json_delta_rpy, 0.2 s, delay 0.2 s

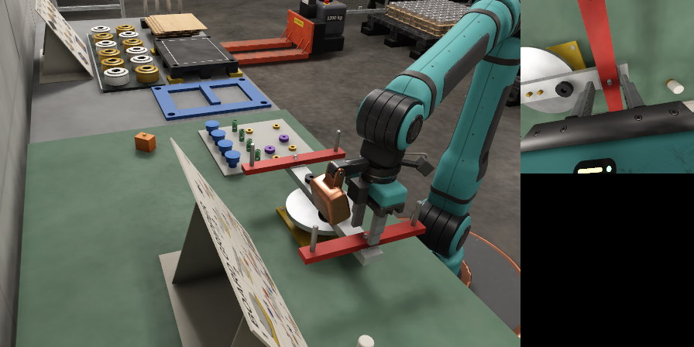R 499 204 105, 0 0 -100, -1 100 0, 44. Base. Camera 942 716 632, -34 -77 -54, -92 38 4

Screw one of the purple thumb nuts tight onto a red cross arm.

{"arm": {"position": {"x": -2.4, "y": -46.1, "z": 1.4}, "rotation": {"roll": 0.1, "pitch": 0.0, "yaw": 10.8}}}
